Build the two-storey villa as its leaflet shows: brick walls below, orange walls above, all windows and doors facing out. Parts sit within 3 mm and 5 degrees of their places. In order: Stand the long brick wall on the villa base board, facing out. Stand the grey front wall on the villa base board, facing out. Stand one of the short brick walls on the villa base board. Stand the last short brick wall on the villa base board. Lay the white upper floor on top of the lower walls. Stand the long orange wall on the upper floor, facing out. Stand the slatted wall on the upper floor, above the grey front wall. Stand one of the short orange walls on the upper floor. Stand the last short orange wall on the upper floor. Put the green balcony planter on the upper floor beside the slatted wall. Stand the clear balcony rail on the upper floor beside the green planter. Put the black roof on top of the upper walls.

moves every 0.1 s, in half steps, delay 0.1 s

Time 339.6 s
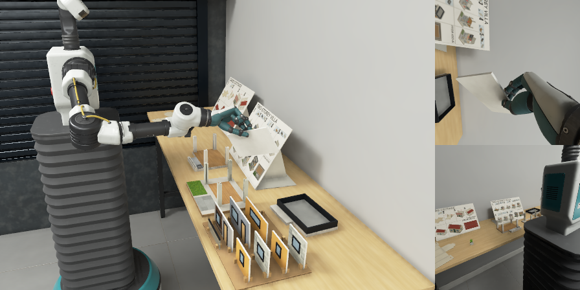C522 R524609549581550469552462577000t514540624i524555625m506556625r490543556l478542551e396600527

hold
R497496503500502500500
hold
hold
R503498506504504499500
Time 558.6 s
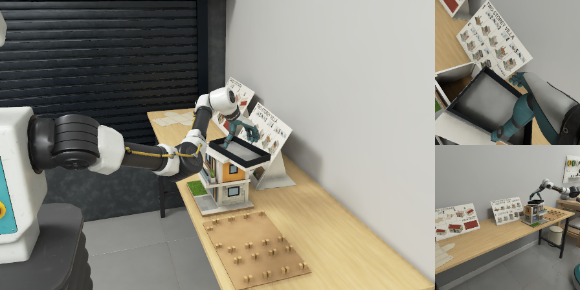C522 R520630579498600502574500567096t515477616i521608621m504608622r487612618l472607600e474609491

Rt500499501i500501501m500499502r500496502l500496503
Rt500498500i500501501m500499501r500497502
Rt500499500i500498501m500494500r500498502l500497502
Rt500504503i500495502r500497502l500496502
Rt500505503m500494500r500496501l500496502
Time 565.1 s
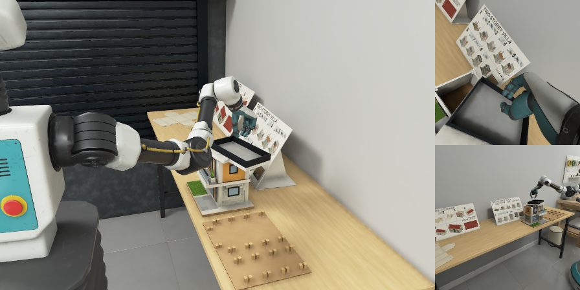C522 R524624584492600502576504565019t516531624i523565625m506565624r490540565l479539559e481608498

R492490494500500500500 B503478500
B501491500
hold
hold
hold
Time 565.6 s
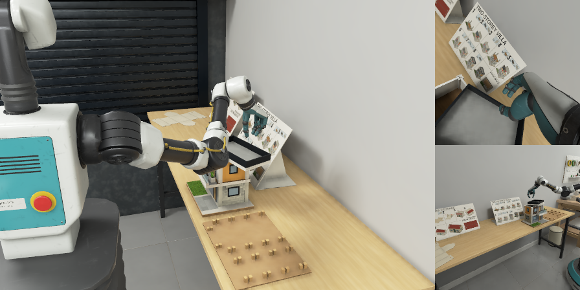C522 R531623587492600502576505565026t515527625i524567625m506567625r490540566l479539560e491608500

hold
hold
hold
hold
hold
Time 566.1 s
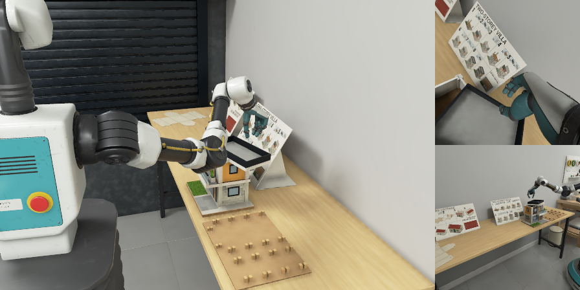C522 R532624587492600502576505565026t515527625i524567625m506567625r490540566l479539560e491608501

R493494496
hold
R500512497
R500536497
R499548499
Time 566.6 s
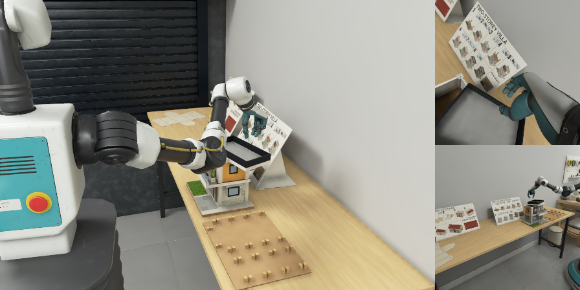C522 R532626587492600502576505565026t515527625i524567625m506567625r490540566l479539560e491608500

R496542498
R496528498
R496518496t500502500m500499500
R499510496t500506500i500496500m500495500
R499504496t500506500
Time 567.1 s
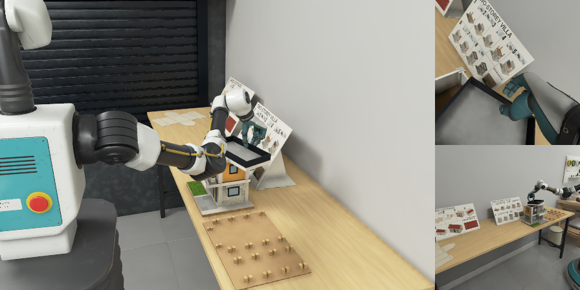C522 R531635587492600502576505565024t515528625i524567625m506567625r490540566l479539560e490612498

Rt500506500i500496500m500495500
R497498497t500505500i500496500m500495500
Rt500505500i500496500m500495500
R497498497t500505500i500495500m500495500
R499498496t500505500i500495500m500495500
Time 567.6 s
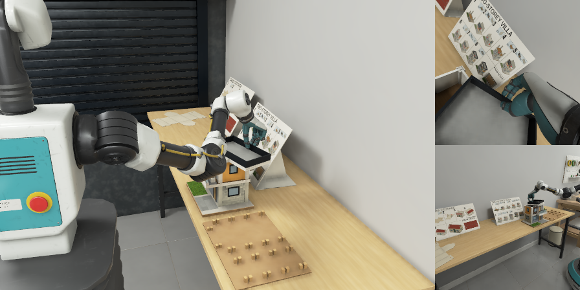C522 R531636587492600502576505565008t515537625i524560625m506558625r490540566l479539560e490613497

R499500496t500505500i500495500m500495500
Rt500501499i500495500m500500499
R497498497t500503499i500499500m500498499
Rt500510497i499497499m500495498r500500499l500500499
Rt501517494i498494497m499492496r500500497l501500497
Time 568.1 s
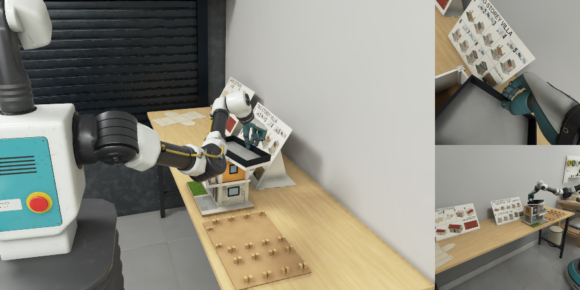C522 R532636587492600502576505565002t515539625i524556626m507556626r490540566l479539560e490613497

Rt502520492i498492496m499490495
Rt502519493r500500497l501501497
Rt502518493r500500497
R497492497r500500497l500500498
R497488497r500500497l500500498
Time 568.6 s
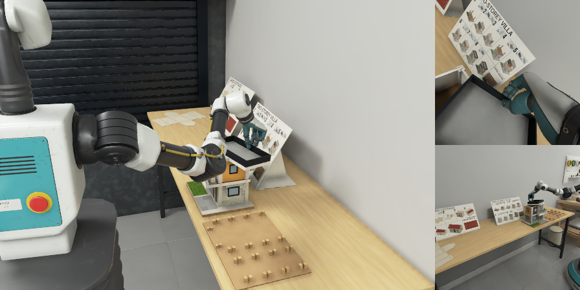C522 R531637587492600502576505565000t515541624i523556625m507555626r490540562l479540555e490613497

R497480497
R499474496r500501497l500501498
R499468496
R497466497
R497466497r499501499l500501498
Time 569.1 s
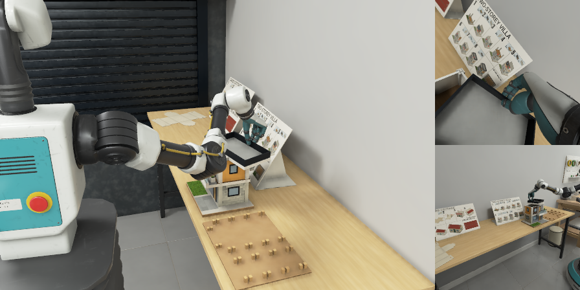C522 R531632587492600502576505565000t515541625i523556625m507555625r490541558l479541552e491612498

R497470497
R497478497
Rr500501499
hold
R499496496
hold
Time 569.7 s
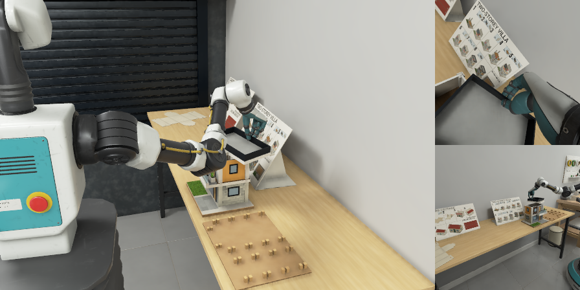C522 R531627587492600502576505565000t515541625i523556625m507555625r490542556l478542551e490610499

R497496497
R493496501500504500500
R489496505497510500500
R481498509496516498500
R477500514494520497500
R473500518493524496500
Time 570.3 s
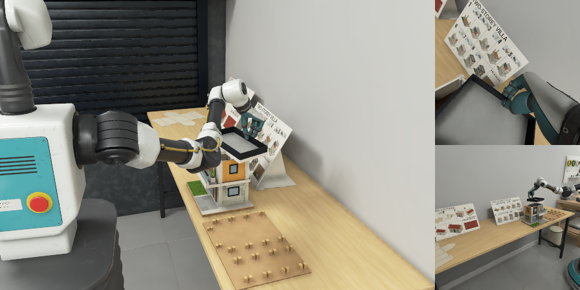C522 R529628589493600501581506559000t515541625i523556625m507555625r490542556l478542551e487609503

R471498519493528496500
R471500519494528497500
R474500516494524497500
R480498511494520497500
R484498507497514497500
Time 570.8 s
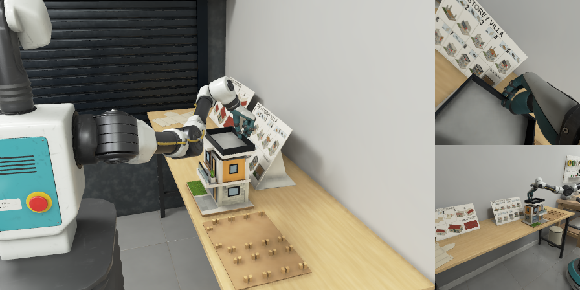C522 R523629594495600496592506539000t515541625i523556625m507555625r490542556l478542551e474603513

R489504503499508499500
R494508500499504499500
R496506498
hold
hold
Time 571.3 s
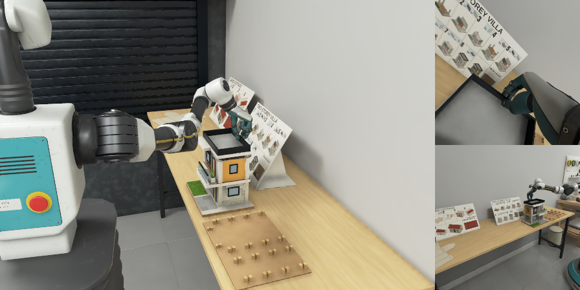C522 R521631595496600495594506534000t515541625i523556625m507555625r490542556l478542551e470600516

hold
hold
hold
R499498496
R499502496501500501500
R497506494500500503500
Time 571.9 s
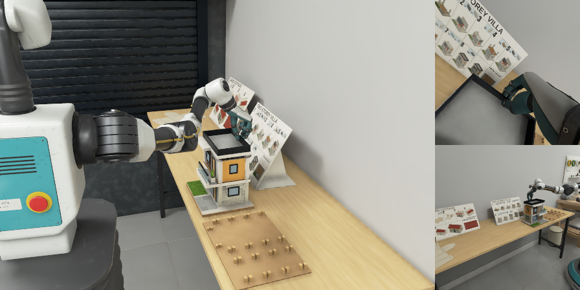C522 R521631595496600495594506534000t515541625i523556625m507555625r490542556l478542551e470600516

R499508493
R499508496
R499506496
R497502497
R496502496
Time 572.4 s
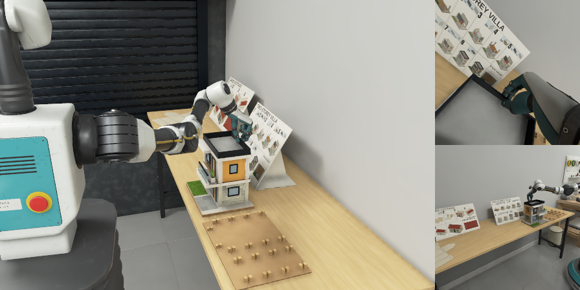C522 R522634595495600495594507534000t515541625i523556625m507555625r490542556l478542551e470601516

R497500497
R499500496
R500498494
R499498496
R497498497
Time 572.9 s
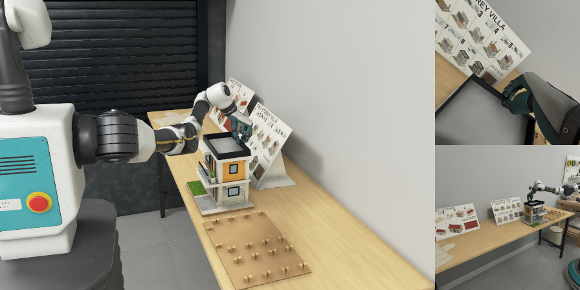C522 R522635595495600495594507534000t515541625i523556625m507555625r490542556l478542551e470602515

hold
R494498494
R496500496
R499504496
R499504496
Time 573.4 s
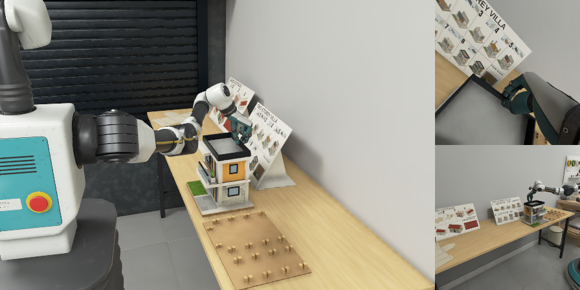C522 R521636595495600495594507534000t515541625i523556625m507555625r490542556l478542551e470602515

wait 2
Rt501512496i499495499m499494498r500501500
R499496496t500503499i500499499m500499499r500501500
Rt500498500i500501500m500501500r500499500
Rt500497500i500504500m500503500r500499500
Rt500492500i500507500m500506500r500499501l500500501
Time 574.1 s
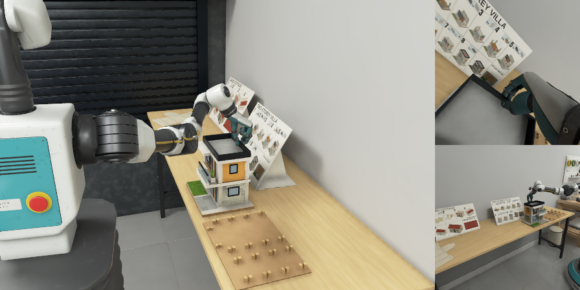C522 R522637595495600495594507534003t515538625i524557625m507557625r490542556l478542551e470602515

R497492497t500485499i500512500m500512500r500499504l500499503
R497478497t500489500i500507501m500509500l501497504
R496460496t500495500r500499507l501498505
R487438495500500494500l500499503
R476428495502500487500r500500504l500500502
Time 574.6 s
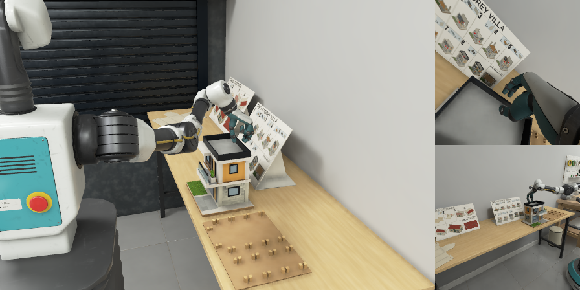C522 R521632595495600495594507534027t515526625i524568626m506568626r490540563l479539556e470601516

R455450493502500476500r500500502l500500502
R438482487505502468500
R423506477508502465500l501500502
R417510466511504465500
R415512449513506468500
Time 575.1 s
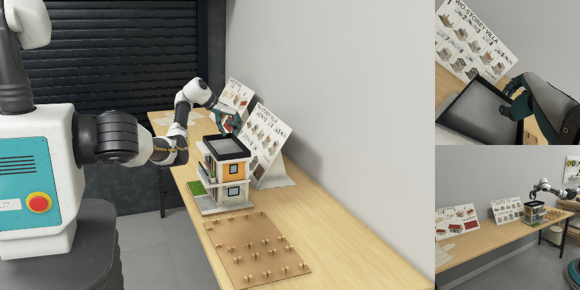C522 R509625592518598499593483533026t515526625i524567626m506568626r490540566l479539559e463611513

R414510433516508471500
R420508422519510476500
R428512416519510479500
R441532424516508479500
R453556440512504478500
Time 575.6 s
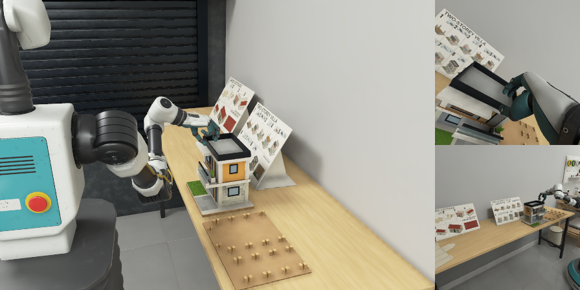C522 R490628576541591511588458521026t515526625i524567626m506568626r490540566l479539559e452634498

R464580462506496478500
R471588481502488482500
R478574491499488487500
R485552493497492491500
R492524494499496496500
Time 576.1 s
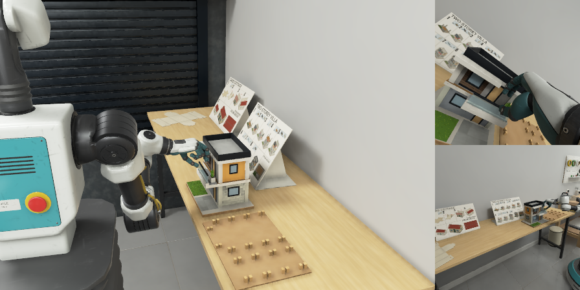C522 R483647569554583517579444524026t515526625i524567626m506568626r490540566l479539559e445647480

hold
R497496497
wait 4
R497496500
hold
hold
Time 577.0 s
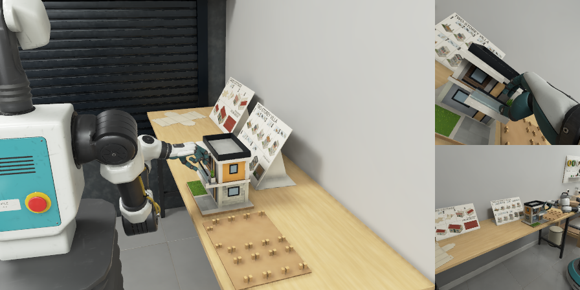C522 R483649569554582517578443525026t515526625i524567626m506568626r490540566l479539559e444648478

hold
R504508499
R510518502
R511526500
R508524500
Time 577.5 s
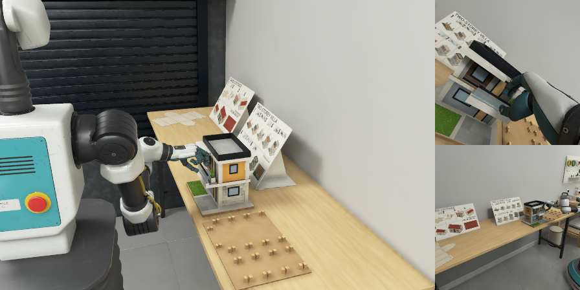C522 R484652569554582517578443525026t515526625i524567626m506568626r490540566l479539559e445648478

R503522500
R499516499
R493508496
R490500496
R490496496
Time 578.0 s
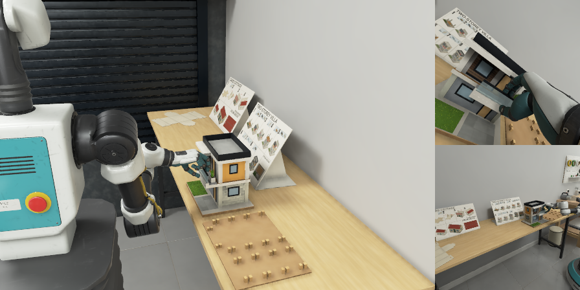C522 R484657569554582517578443525026t515526625i524567626m506568626r490540566l479539559e446648477

R492496497
R494496497
R494496497
hold
hold
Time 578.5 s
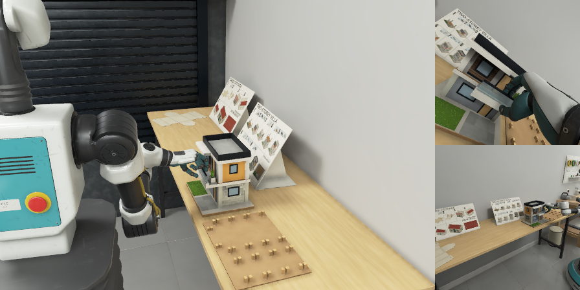C522 R483656569554582517578443525026t515526625i524567626m506568626r490540566l479539559e444648476

hold
R500498497501500499500
R501498499
hold
R503494500
R504494502500498500500
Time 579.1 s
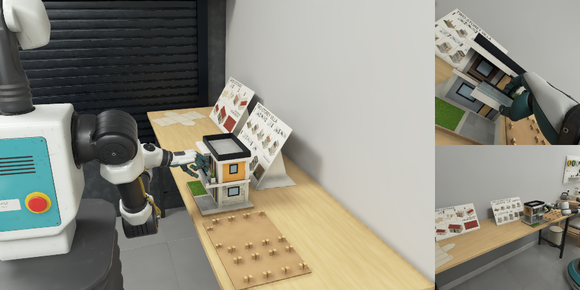C522 R483657569555582517578443525026t515526625i524567626m506568626r490540566l479539559e445648476

R506490500
R503484500
R500474497
R493462496
R485452493
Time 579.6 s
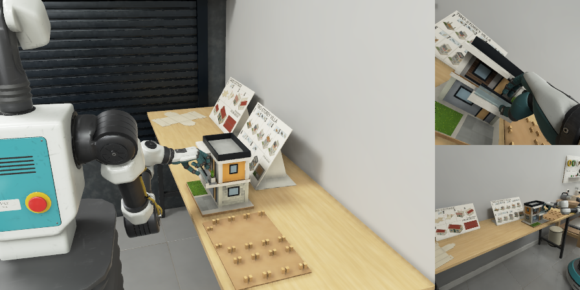C522 R484653569554582518578443526026t515526625i524567626m506568626r490540566l479539559e446648477

R471444489
R459436486t500495500i500505500m500504500
R445430480t500493500i500507500m500506500
R437430477
R434434477m500503500
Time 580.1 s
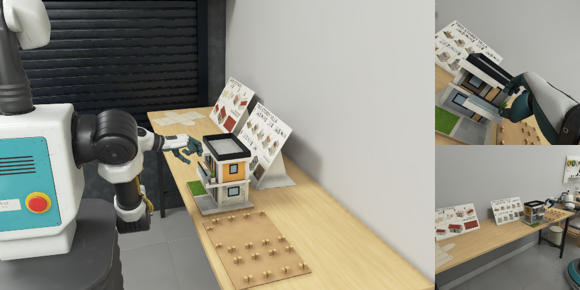C522 R475639566554582518578443526037t515521625i524573626m506573626r490540566l479539559e439647479

R438440479
R452454482
R469468488
R485482493
hold
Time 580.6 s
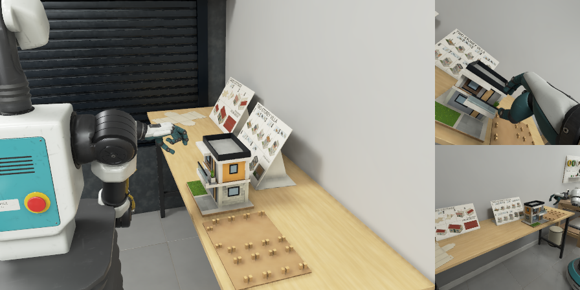C522 R463627563554582518578443526040t515519625i524574626m506574626r490540566l479539559e426644480

hold
hold
hold
hold
hold
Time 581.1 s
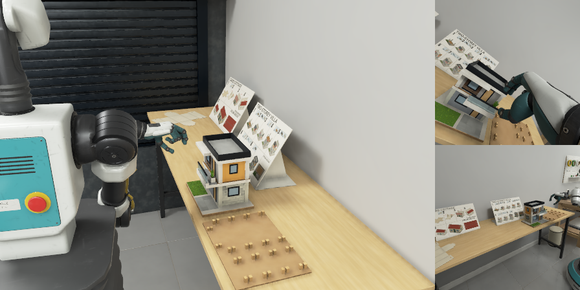C522 R463627563554582518578443526040t515519625i524574626m506574626r490540566l479539559e425644480

hold
hold
hold
hold
hold
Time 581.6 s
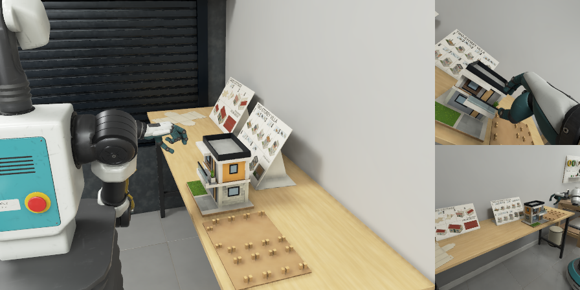C522 R463627563554582518578443526040t515519625i524574626m506574626r490540566l479539559e425644480

done
